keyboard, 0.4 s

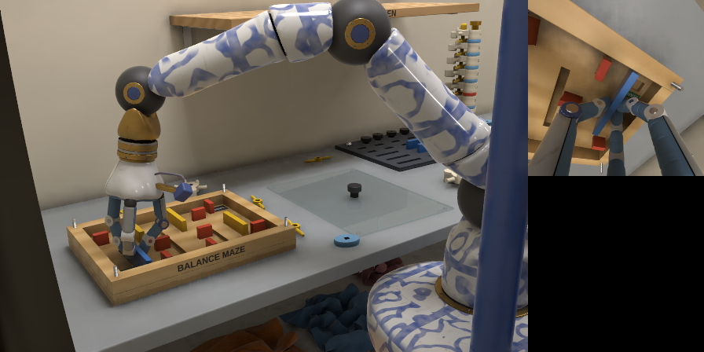R -222 389 821, -14 99 -8, -83 -16 -53, 5, tips 0 -16 146, 7 5 144, -6 4 145. Base. Camera 433, -1 32 95, 100 3 0

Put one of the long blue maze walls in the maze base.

> a6 f6 s2 i5 l10 x4
